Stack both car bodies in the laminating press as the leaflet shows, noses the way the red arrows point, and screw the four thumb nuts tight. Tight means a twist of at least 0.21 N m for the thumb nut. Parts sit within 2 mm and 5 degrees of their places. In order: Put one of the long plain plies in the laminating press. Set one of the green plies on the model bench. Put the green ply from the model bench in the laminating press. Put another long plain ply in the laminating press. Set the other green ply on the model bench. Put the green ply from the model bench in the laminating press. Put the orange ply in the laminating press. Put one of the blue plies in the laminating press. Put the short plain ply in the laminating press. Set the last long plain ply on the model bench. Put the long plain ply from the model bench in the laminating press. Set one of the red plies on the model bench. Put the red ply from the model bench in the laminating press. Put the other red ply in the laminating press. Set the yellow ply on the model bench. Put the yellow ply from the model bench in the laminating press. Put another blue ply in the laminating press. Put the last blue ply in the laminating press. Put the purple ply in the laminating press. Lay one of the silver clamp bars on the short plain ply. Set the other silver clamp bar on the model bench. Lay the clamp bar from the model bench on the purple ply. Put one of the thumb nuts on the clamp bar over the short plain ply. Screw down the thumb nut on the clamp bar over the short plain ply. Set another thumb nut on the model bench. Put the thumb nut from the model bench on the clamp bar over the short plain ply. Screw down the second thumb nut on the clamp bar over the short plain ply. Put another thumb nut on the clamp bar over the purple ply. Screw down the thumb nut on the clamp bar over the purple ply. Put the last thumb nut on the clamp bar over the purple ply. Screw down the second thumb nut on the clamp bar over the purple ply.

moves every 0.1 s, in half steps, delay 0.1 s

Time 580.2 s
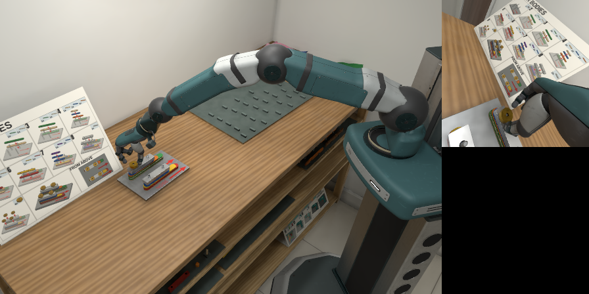C540 R434715483500600500402500518022t509519624i515568625m507544574e537617467

R533500476t508510499
R545498497500502500500t505510499
R526496519t501502500
R506500532499506498500t498499500
R511504539499508498500i499496500
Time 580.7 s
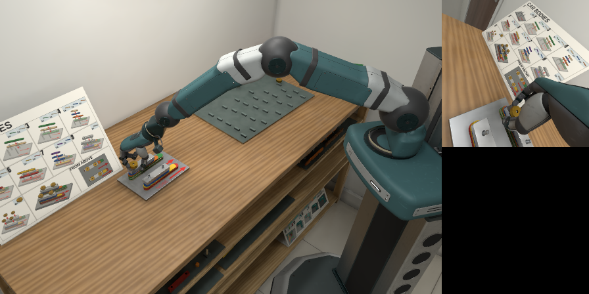C540 R439715481499600500402499518016t517527624i516573626m507544574e538611467

R510502537t498498500i499495499
R493500523i500493499
R480500509
R484500503i500499500
Ri500501500
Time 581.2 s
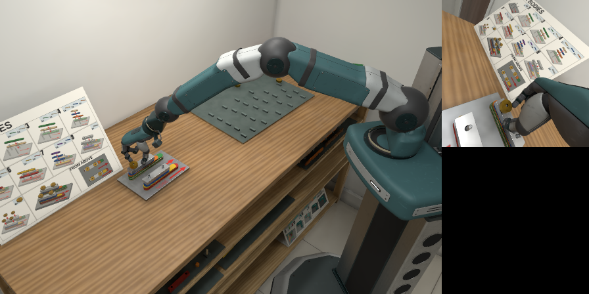C540 R437715487500600500402500521016t515525624i515567625m507544574e538613469

hold
hold
R484502503
R472504502
R481504487500498500500
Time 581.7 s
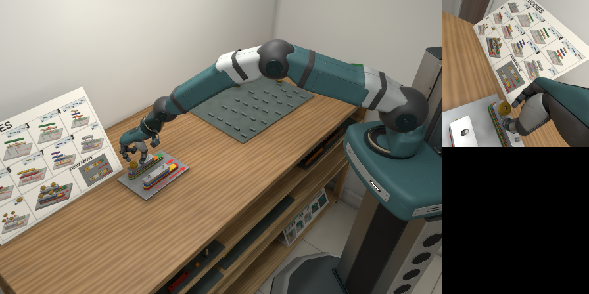C540 R436715487500600500402500521016t515525624i515568625m507544574e538615469

R498500470501496502500
R495498460501494502500t504503500
R488498459500494500500t507504500
R513500470t508508500
R544500485t507511499
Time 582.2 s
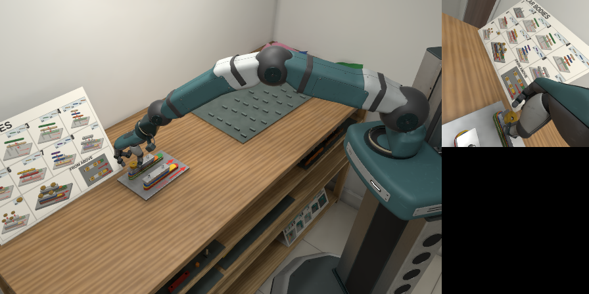C540 R433716480500600500401500517022t514519625i515569625m507544574e537616466

R538498507501502502500t502505499
R514498527500504500500t499500500
R508502538499506498500t498498500
R513502543499508498500i500496500
R487500534t499499500i500494499
